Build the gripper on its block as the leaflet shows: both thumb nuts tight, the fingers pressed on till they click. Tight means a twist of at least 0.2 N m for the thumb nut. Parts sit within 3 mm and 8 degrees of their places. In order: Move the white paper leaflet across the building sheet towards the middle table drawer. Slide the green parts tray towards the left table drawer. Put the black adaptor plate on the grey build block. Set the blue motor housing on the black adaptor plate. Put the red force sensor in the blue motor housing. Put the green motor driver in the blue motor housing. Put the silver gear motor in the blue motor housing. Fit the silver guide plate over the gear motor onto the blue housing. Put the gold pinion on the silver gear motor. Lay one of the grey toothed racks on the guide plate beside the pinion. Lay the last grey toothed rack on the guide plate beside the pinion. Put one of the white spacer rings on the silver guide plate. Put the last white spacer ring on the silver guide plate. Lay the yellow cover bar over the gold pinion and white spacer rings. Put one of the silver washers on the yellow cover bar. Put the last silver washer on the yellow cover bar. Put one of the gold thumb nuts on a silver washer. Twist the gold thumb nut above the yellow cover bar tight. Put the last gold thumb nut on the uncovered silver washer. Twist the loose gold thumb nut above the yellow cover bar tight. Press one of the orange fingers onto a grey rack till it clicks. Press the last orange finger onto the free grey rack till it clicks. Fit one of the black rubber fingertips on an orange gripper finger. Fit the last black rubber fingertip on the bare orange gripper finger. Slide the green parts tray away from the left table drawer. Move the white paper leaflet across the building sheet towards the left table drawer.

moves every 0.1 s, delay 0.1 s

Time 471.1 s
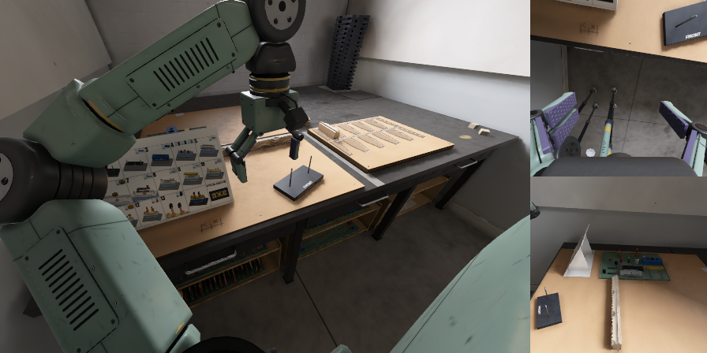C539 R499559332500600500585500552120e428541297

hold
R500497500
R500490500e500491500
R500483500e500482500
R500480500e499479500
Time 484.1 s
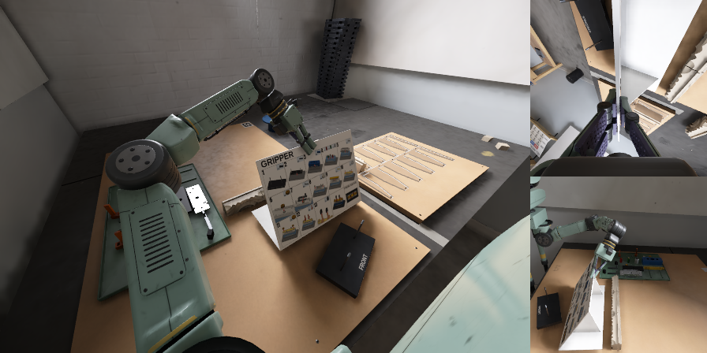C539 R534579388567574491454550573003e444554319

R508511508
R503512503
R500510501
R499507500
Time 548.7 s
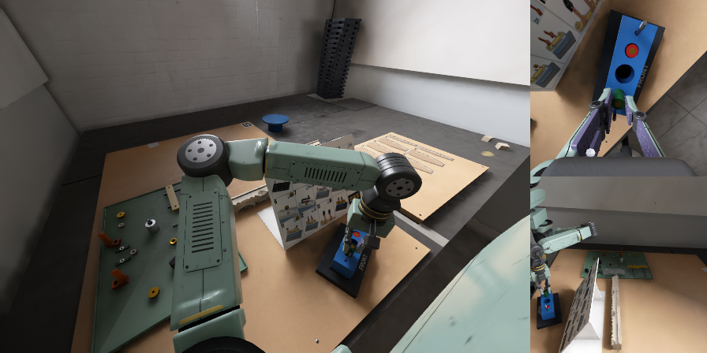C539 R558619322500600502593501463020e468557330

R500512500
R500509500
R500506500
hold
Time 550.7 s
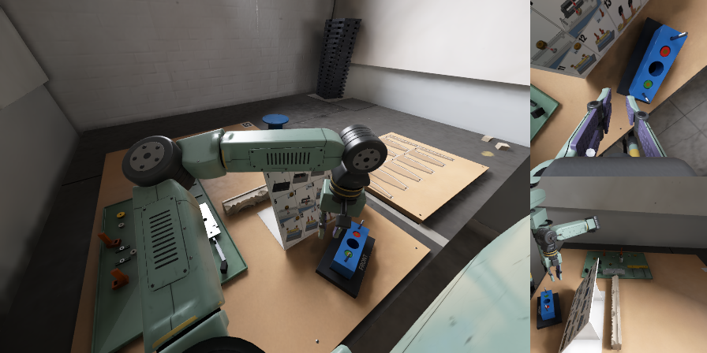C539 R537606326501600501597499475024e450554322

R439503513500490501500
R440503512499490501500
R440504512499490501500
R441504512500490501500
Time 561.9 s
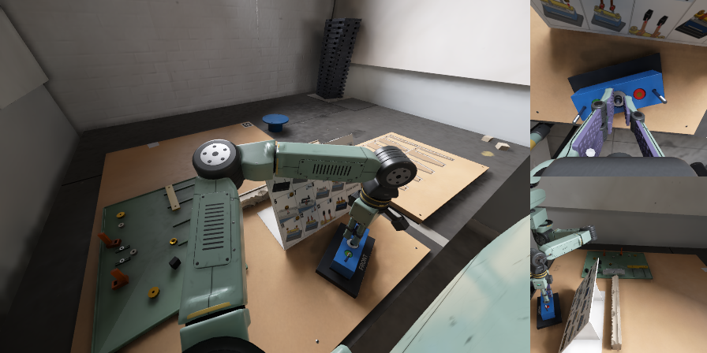C539 R563619332499600500579501561015e473561332

R490464503500500500540
R475467506500500500540
R460472510500501500540
R449475513500501500540
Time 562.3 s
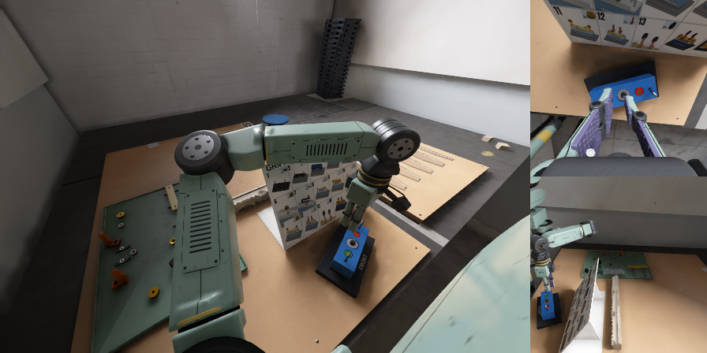C539 R556604334500600500579500561023e468555329

R444477514499501501540
R443477515499501501539
R445478514500501501500
R444478514500501501500
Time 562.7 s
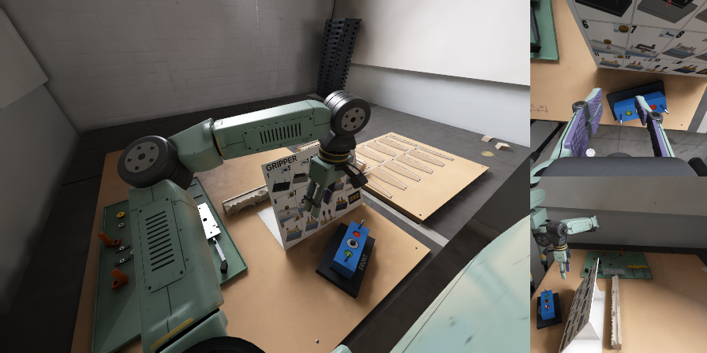C539 R531593340500600500580500560058e448553321

R444478514500502501500e465499474
R443478515e467489467
R444478514500501500500e471491469
R445477514e476496474
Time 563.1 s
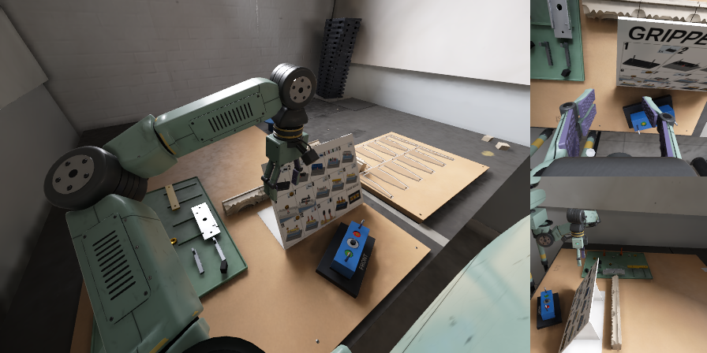C539 R506583346500600500581500558075e432552309

R446488514500501501500e478492471
R445503514500501501500e478498471
R450520513e478509476
R457537511500501501500e479511477
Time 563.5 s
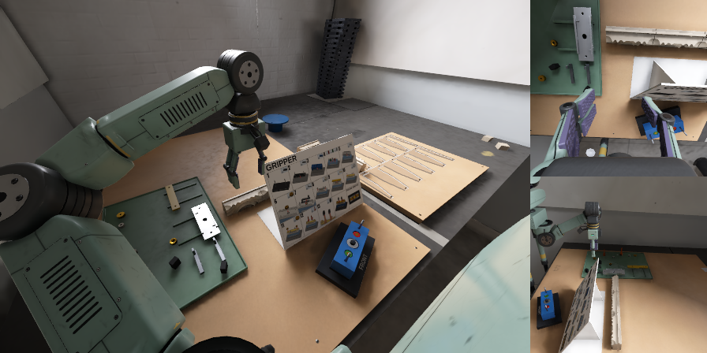C539 R483581352500600500582500557075e421550296

R461546510e480515479
R462549509500501500500e481524483
R462549510
R462548510
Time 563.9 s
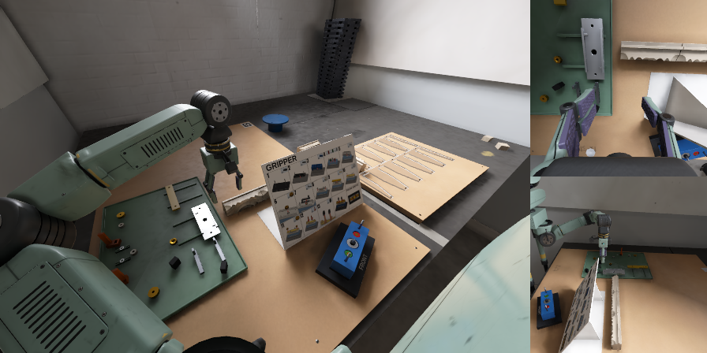C539 R465601356501600499583500555075e412558287

R463547509501501501500
R464546509
R466543508
R472535507
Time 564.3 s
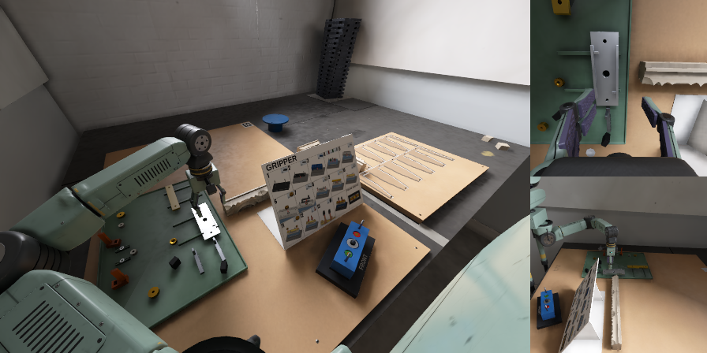C539 R449621360500600500584500554075e407571282

R479526506501500500500
R487517504
R493510502
hold
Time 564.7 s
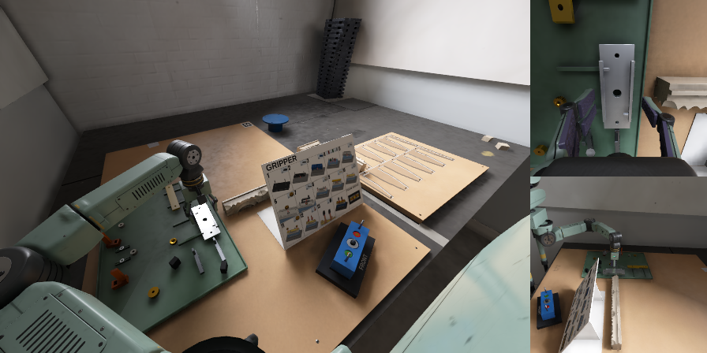C539 R441632362501600500584499554075e405578279

hold
hold
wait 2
R499506500499501500500
R499513500
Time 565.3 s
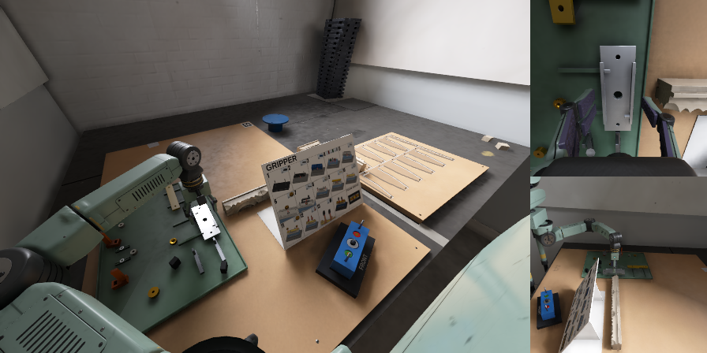C539 R441632362500600501584499554075e405578279

R499515500
R500512499
R500508499
R500505500
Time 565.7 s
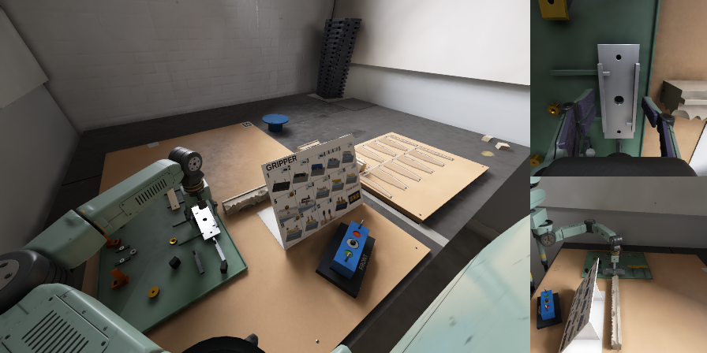C539 R440638362500600500584500554075e405581279

R500503501
hold
hold
R500499500500500500471
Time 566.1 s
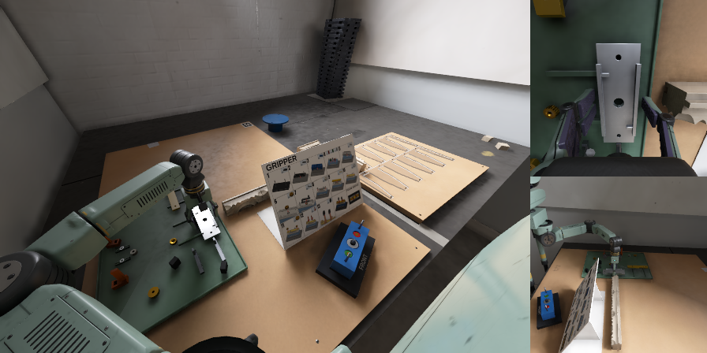C539 R440639362500600500584500554075e404581279

hold
hold
hold
hold
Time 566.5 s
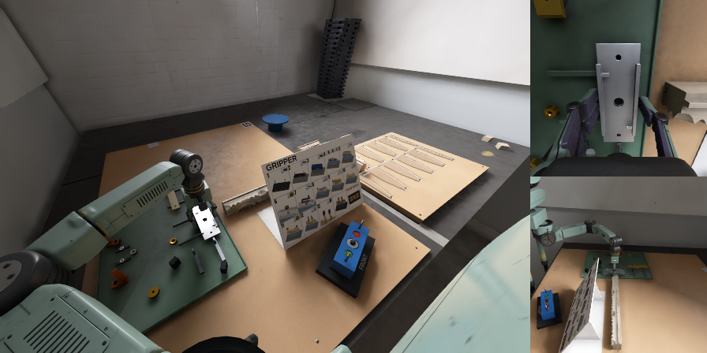C539 R440639362500600500584500554060e404581279

hold
hold
hold
hold
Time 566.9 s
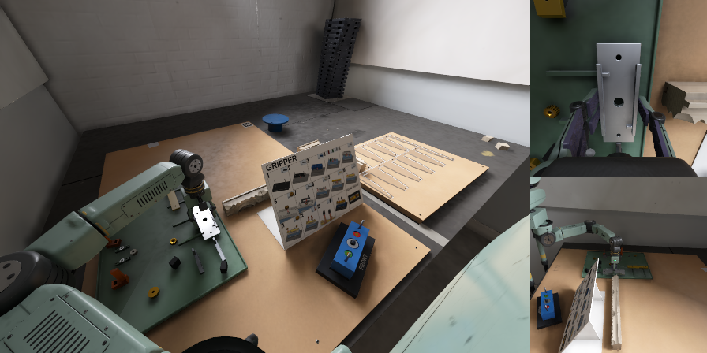C539 R440639362500600500584500554058e404581279

hold
R500491499
R501480499
R506469499500502500500
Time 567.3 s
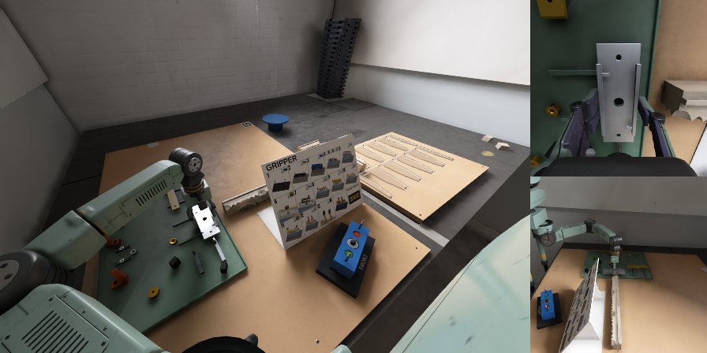C539 R440637362500600500584500554058e405580279

R512461498500504500500
R521459495500506500500
R529458493500509500500
R533458493500510500500e510472510
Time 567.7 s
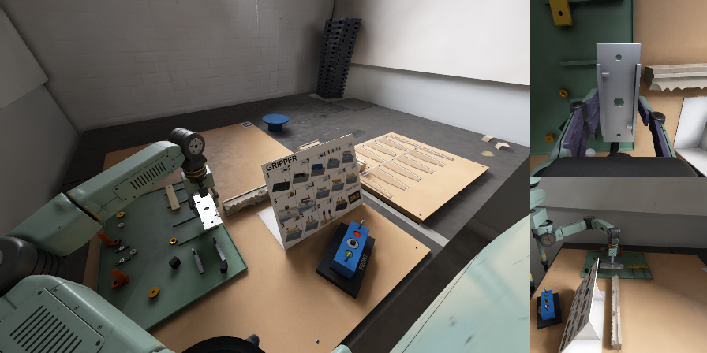C539 R447620360500600500588500547058e406572280

R533458493499510500500e512465508
R533457493500510500500e513469509
R533457493500510500500e513475510
R533458493499510499500e515477512
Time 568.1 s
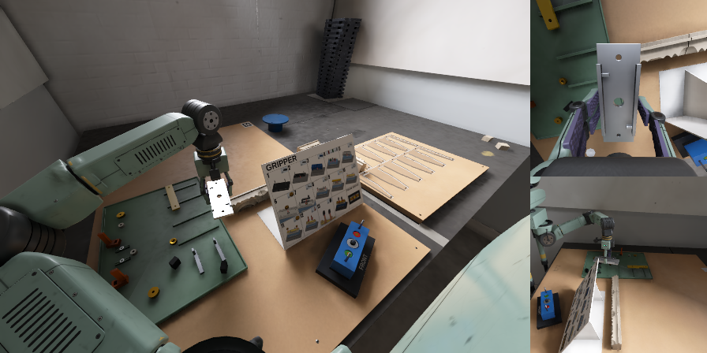C539 R462601357500600500594500533058e411559284

R533459493499510499500
R533458493500510500500
R533459493500510500500
R536463492500511500500
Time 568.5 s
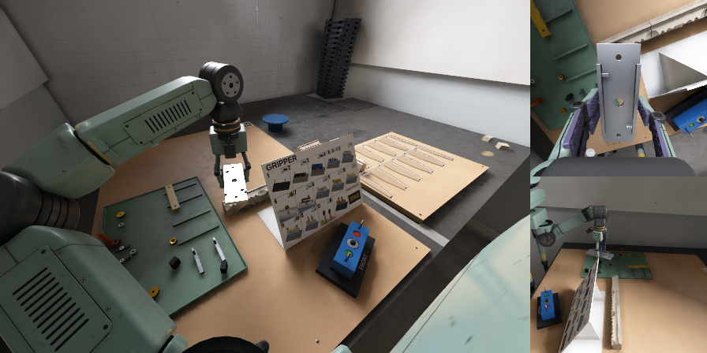C539 R477583354500600500598500518058e418549290

R541468491500513500500
R545482490500514500500e522494523
R549495489500515500500
R551503489500515500500
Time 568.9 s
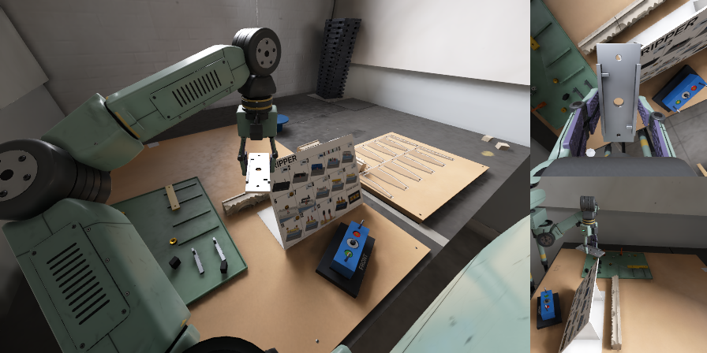C539 R495572350499600500600501498058e427543298

R552508488500515499500
R546518490500514499500
R542528491500513500500
R540533491500512500500
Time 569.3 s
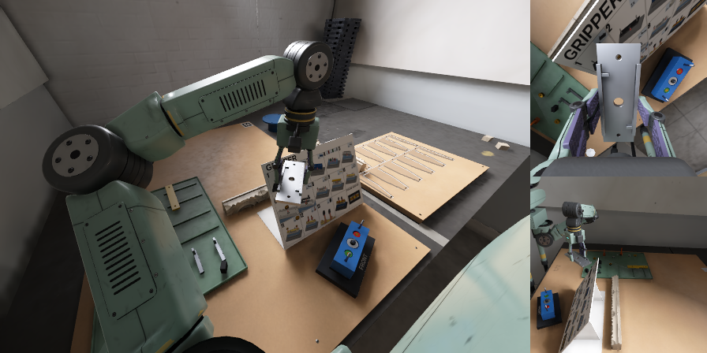C539 R517578345499600500597501476058e438543309

R540535491500512499500
R540535491500513499500
R540534492500512499500
R540534491500512499500
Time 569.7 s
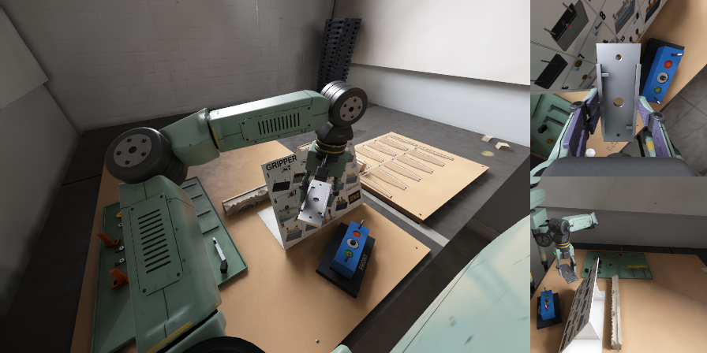C539 R535593341499600500590501457058e448548318

R538533491500512500500
R533529493500510500500
R528524494500508499500
R519516496501506499500
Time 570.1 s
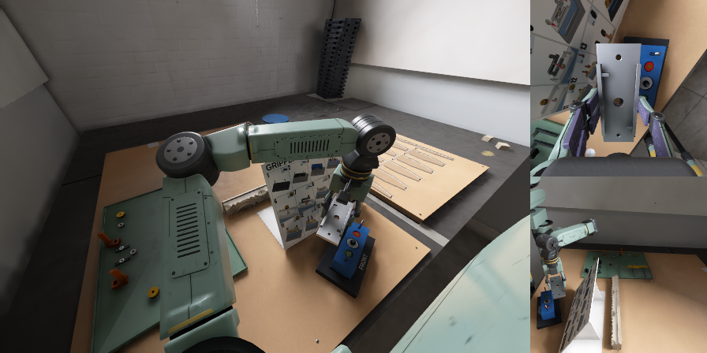C539 R551607338499600499582501443058e461554327

R512510498501504499500
R505504499
hold
hold
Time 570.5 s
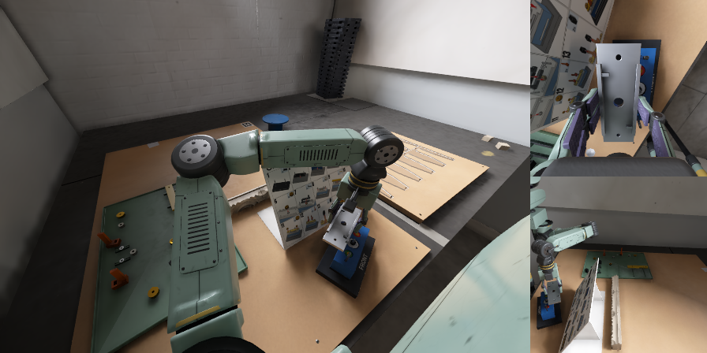C539 R555611337500600500579500439058e466557329

hold
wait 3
R506500495
R513501490e513496502
R517501486e516495502
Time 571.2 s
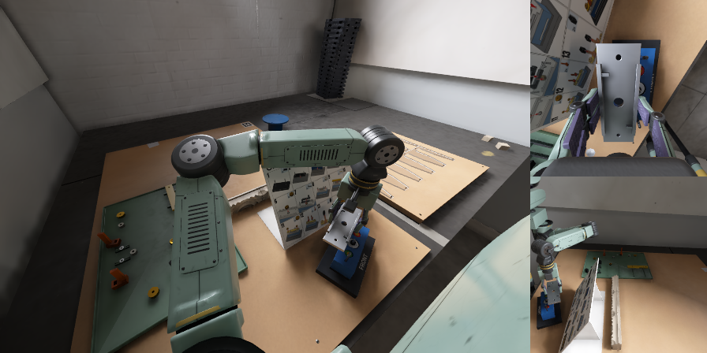C539 R556611336500600500579500439058e466557330

R518501486e516498503
R513503489499499499500e512499502
R508505494
R503506498500500499500
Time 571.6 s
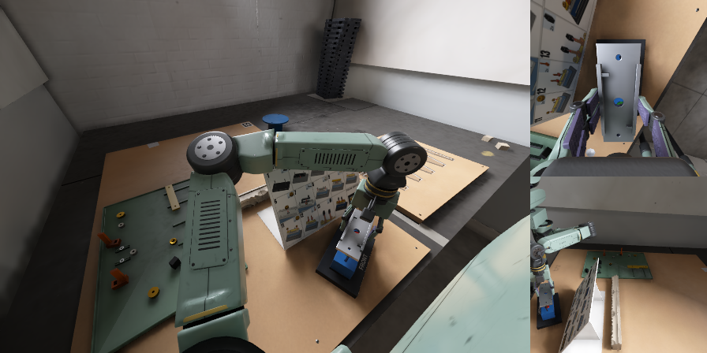C539 R563612331500600500580500440058e473556331

R501505499
R500504500
R500503500
R500502500
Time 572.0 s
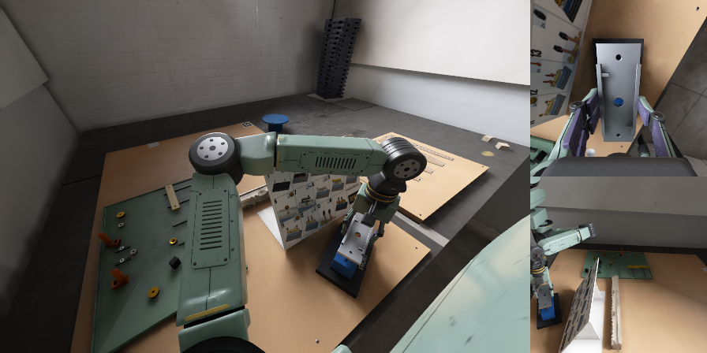C539 R564615330501600500580499440058e473557331

hold
hold
hold
R500503500
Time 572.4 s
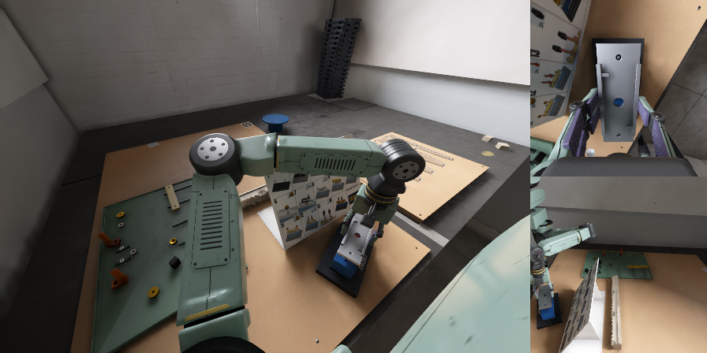C539 R564616330501600500580499440058e473557331

R500507500
R500508500
R500507500
hold
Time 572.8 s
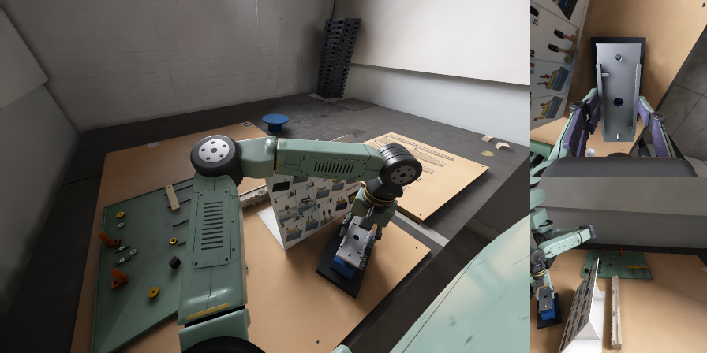C539 R564619330501600500580499440058e473558332

hold
hold
R500505500
R500511500
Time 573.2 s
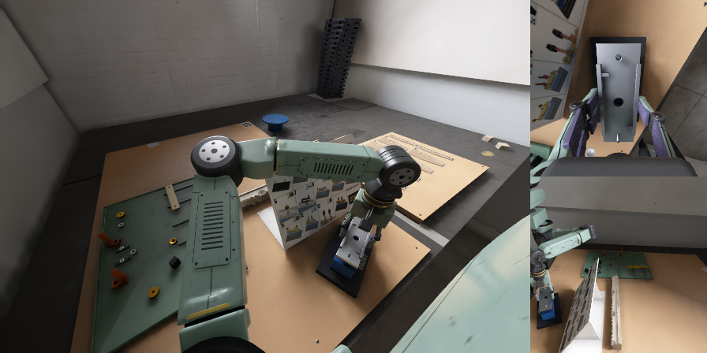C539 R564619330501600500580499440058e473559332

R500511499
R500508500
R500506500
R500504500
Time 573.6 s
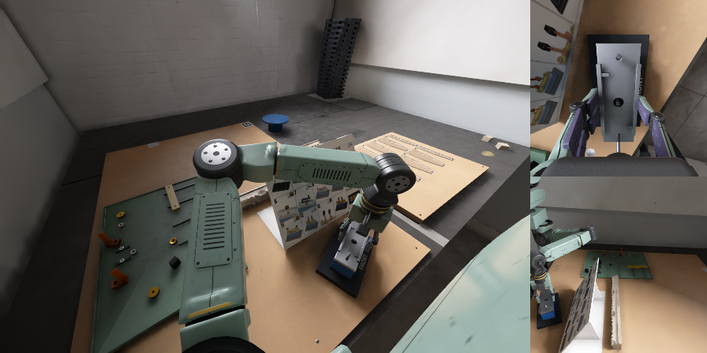C539 R564624330501600500580499440058e473561332

R500502500
hold
hold
R500502500500500500515
R500502500500500500505
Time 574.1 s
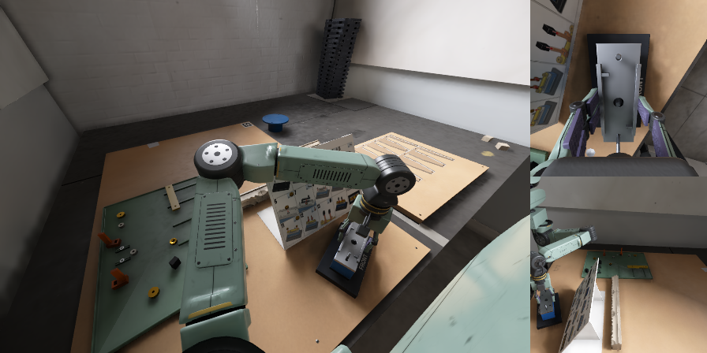C539 R564625330500600500580500440058e474561333

hold
hold
R500495500
R500485500
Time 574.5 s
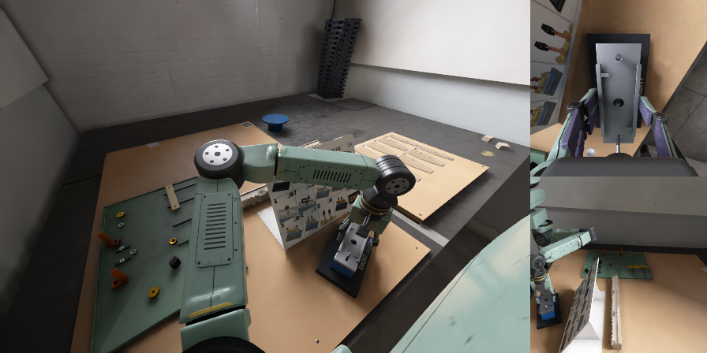C539 R564625330500600500580500440063e474561333

R496475499500499500500
R490469498500498500500
R475473495500494500476
R455484492500490500500
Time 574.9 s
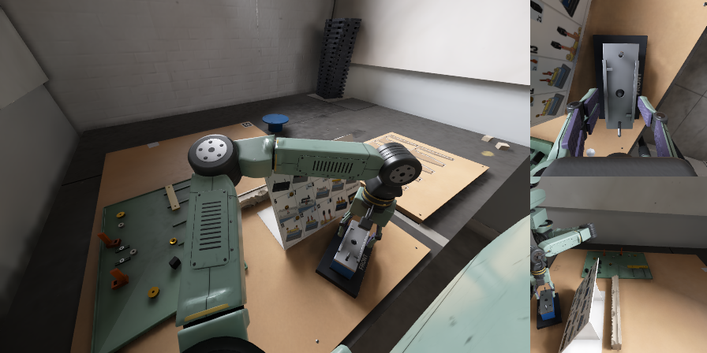C539 R562615330500600500581500441063e472557331

R443496491499487500500
R439503491499485500500
R439507492499485501500
R438509494499485501500
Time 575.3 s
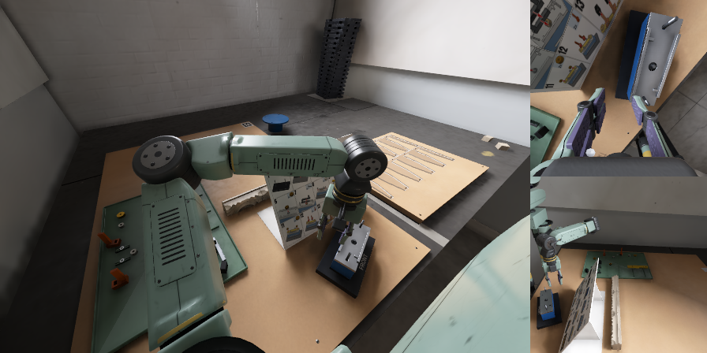C539 R540612326501600500590499457039e449555322

R439510496499486501500
R437511497499485501500
R439510499500485501500
R438510501500485501500e457510446
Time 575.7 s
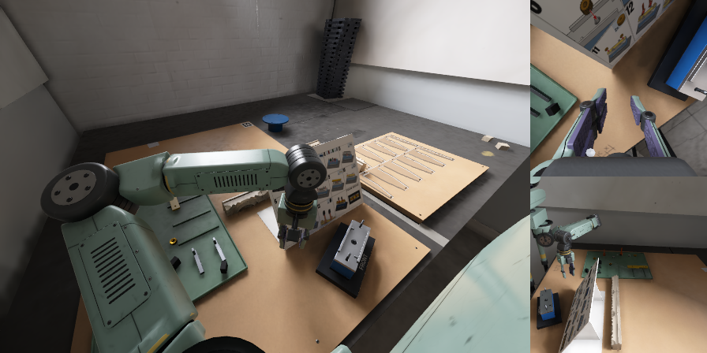C539 R513616324501600500597499478039e424559304

R439510503499486501500
R439510504499486501500
R439510506500485501500
R440511508500485501500
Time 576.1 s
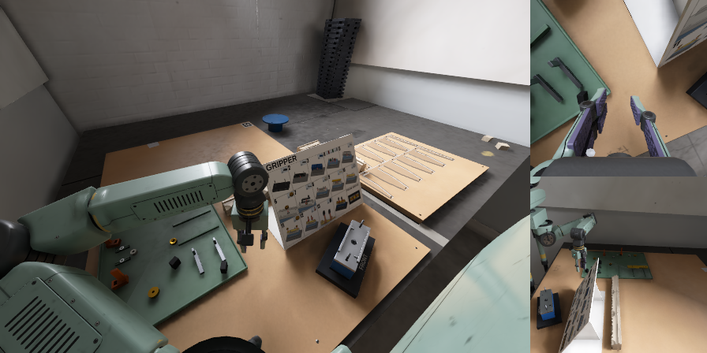C539 R486620325501600500600499500039e407566280

R439512510500485501500
R440512512500486501500
R440512513500486501500
R440512515500485501500
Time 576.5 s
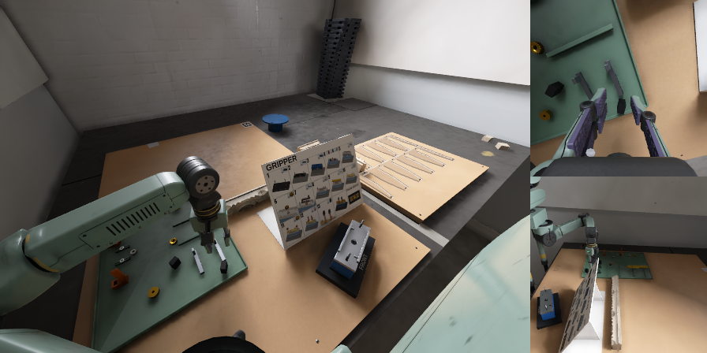C539 R459625329501600500598499522039e400572260

R442512517500486501500
R444513518500487501500
R449514517500488501500
R458513514500490501500
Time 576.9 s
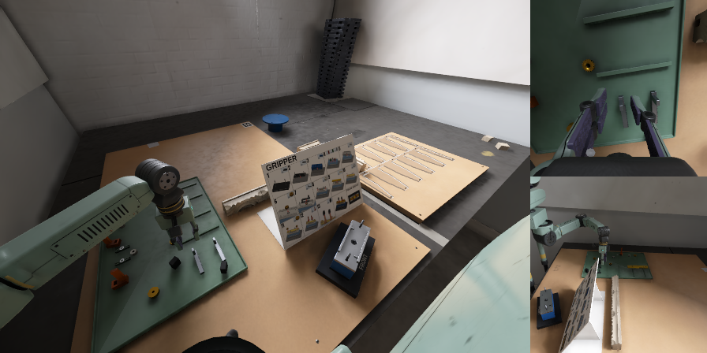C539 R434630335501600499591499542039e399576252

R469511511500492501500
R479508509501494501500
R489504505
hold
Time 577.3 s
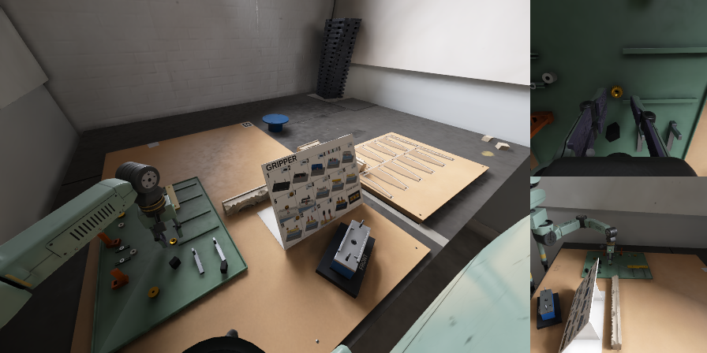C539 R419635340501600499584499553039e399578252

R500500501500500501500
hold
hold
hold
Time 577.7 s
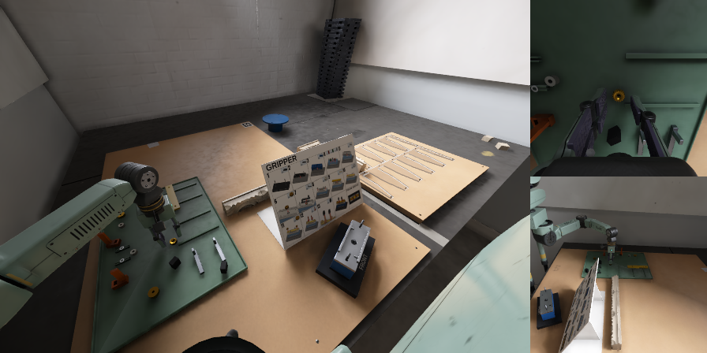C539 R418635341500600499584500554039e399578253

R500506501
R500511501
R501512500
R501510500
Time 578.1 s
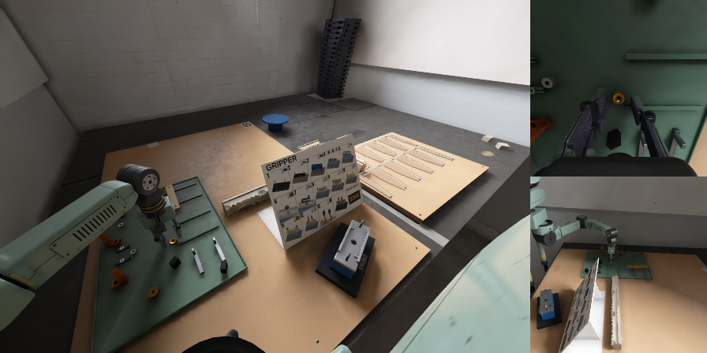C539 R418638341500600500584500554039e399579253

R500507500501500500500
R500505500
R500503500
hold
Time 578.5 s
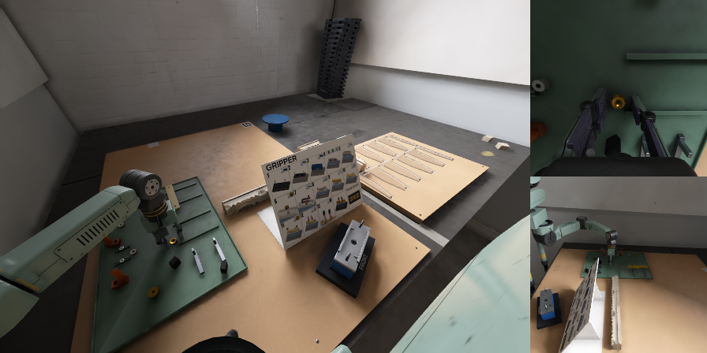C539 R418641341500600500584500554039e399581252

hold
R500500500500500500470
hold
hold
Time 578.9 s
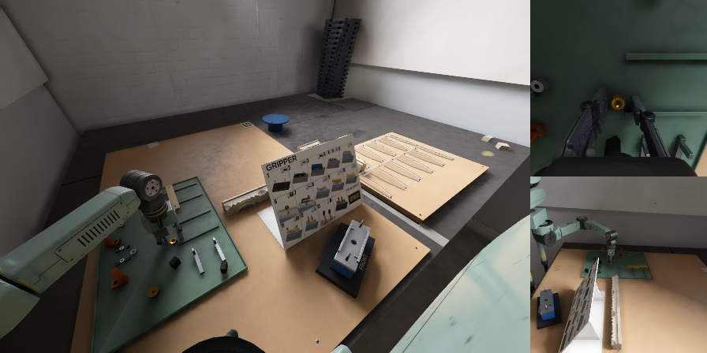C539 R418642341500600500584500554036e399581252

hold
hold
hold
hold
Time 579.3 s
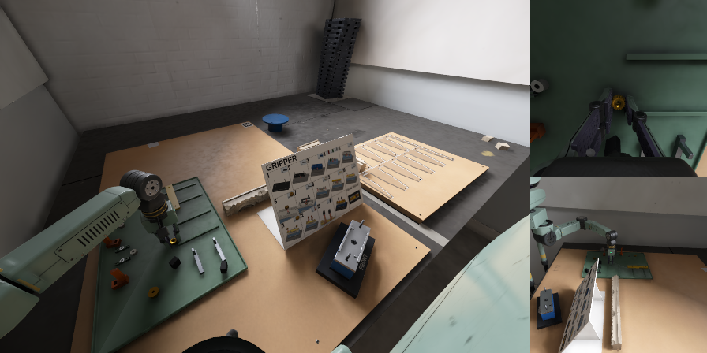C539 R418642341500600500584500554020e399581252

hold
hold
hold
hold
